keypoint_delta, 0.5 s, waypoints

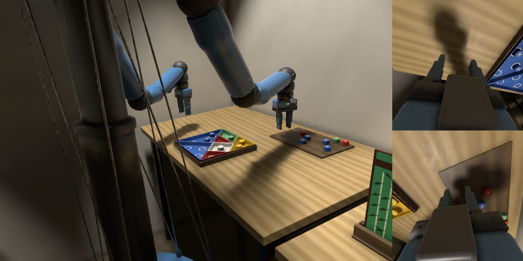R 357 423 1188, -2 100 3, 97 1 25, 35. L -95 376 1414, 0 100 0, 52 0 -85, 60. Base. Camera 485, -3 33 94, 100 9 0

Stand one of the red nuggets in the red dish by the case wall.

R589507488506500483501499500 L500500500 B500500500
